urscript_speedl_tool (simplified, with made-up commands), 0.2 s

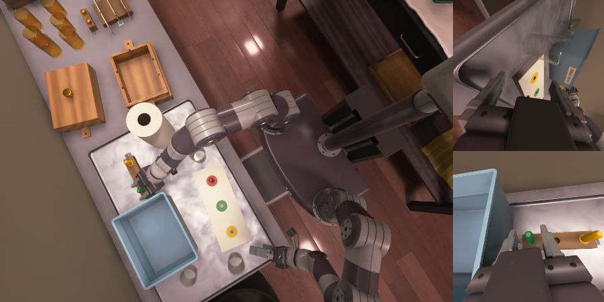R -336 1028 2, -62 65 -44, -58 -1 81, 49. L 135 1049 -222, -80 60 7, -59 -80 10, 94. Base. Camera 1123, 1 99 16, 100 -1 0

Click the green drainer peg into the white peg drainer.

right: speedl(in_tool([-0.005, -0.001, 0.025, 0.00, -0.01, -0.03]), a=5)
right: rq_move(122)
left: speedl(in_tool([0.000, 0.000, 0.000, 0.00, 0.00, 0.00]), a=5)
left: rq_move(0)
set_base([0.000, 0.000, 0.00])
